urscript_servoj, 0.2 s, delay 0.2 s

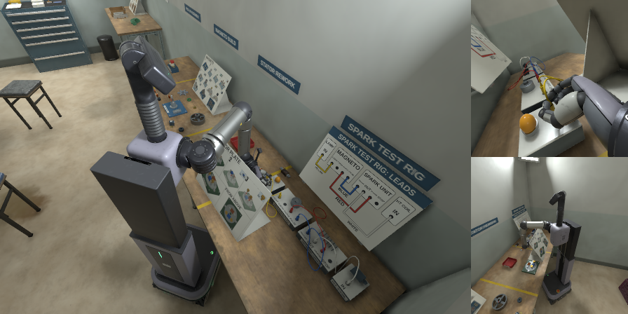R joints 104 14 -6 103 109 71 74, 286 -425 80, 9 -93 -37, -99 -10 2, 0, tips 15 30 90, 15 48 91, 5 36 62, -8 34 55. Torso joints 833. Base. Camera -432 -428 986, 66 19 -73, 30 -95 3
servoj([1.8156, 0.2382, -0.1027, 1.8032, 1.9056, 1.2474, 1.2991])
rq_move(255)
set_thumb([0.015, 0.030, 0.090])
set_index([0.015, 0.048, 0.091])
set_middle([0.005, 0.036, 0.062])
set_ring([-0.008, 0.034, 0.055])
set_torso([0.833])
set_base([0.000, 0.000, 0.0000])

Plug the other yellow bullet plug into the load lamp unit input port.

servoj([1.8049, 0.2390, -0.1008, 1.7938, 1.9057, 1.2465, 1.2997])
set_thumb([0.015, 0.034, 0.089])
set_index([0.016, 0.044, 0.090])
set_middle([0.005, 0.036, 0.059])
set_ring([-0.008, 0.034, 0.052])
set_base([0.000, 0.000, 0.0001])
